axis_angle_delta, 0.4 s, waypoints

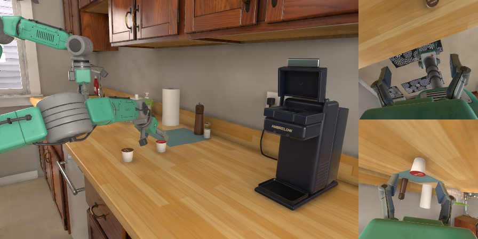R 739 16 81, 57 49 -66, -65 76 1, 82. L 464 84 229, 0 0 -100, 0 -100 0, 116. Base. Camera 354 -941 398, 45 86 -23, 89 -46 2

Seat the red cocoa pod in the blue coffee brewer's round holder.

right position: 4.0 3.3 -3.9; rotation: 0.29 -0.86 0.42 1.4
left position: -0.2 0.1 0.3; rotation: -0.62 -0.78 -0.10 0.1
base: 0.0 0.0 0.0
